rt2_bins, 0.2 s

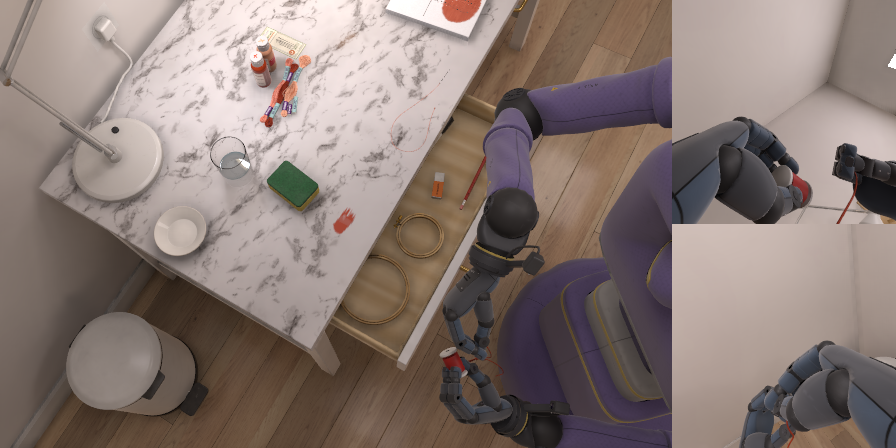R 503 -12 1037, -6 83 -56, 100 3 -6, 0, tips 17 40 105, 26 40 106, 7 40 106. L 533 7 977, 24 -89 38, -84 -39 -38, 9, tips 17 -27 105, 26 -51 107, 7 -51 107. Camera 675 90 1976, -2 -34 -94, -97 25 -7

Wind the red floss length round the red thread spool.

0 135 101 135 128 128 128 255 128 128 128 128 128 128 128 128 128 128 128 128 128 128 128 255 128 128 128 128 128 128 128 128 128
